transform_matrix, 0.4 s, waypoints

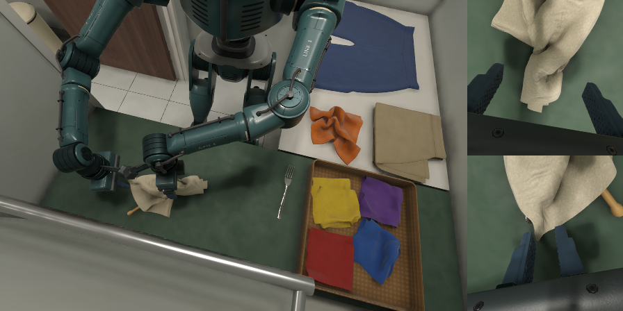R 523 -257 832, 0 17 -98, 97 25 4, 24. L 502 -95 875, 9 -3 -100, -96 -28 -8, 92. Base. Camera 637 89 1530, -36 -2 -93, -17 99 5
right matrix: -0.253 0.967 -0.005 0.523 0.952 0.250 0.175 -0.257 0.170 0.040 -0.985 0.832; gripper: 0.024
left matrix: 0.273 -0.958 0.092 0.502 -0.960 -0.277 -0.032 -0.095 0.056 -0.080 -0.995 0.875; gripper: 0.092
base: 0.000 0.000 0.000

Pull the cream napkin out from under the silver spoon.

right matrix: -0.337 0.941 0.041 0.534 0.938 0.331 0.106 -0.259 0.087 0.074 -0.993 0.854; gripper: 0.029
left matrix: 0.341 -0.938 0.058 0.488 -0.940 -0.342 -0.006 -0.065 0.025 -0.052 -0.998 0.867; gripper: 0.080
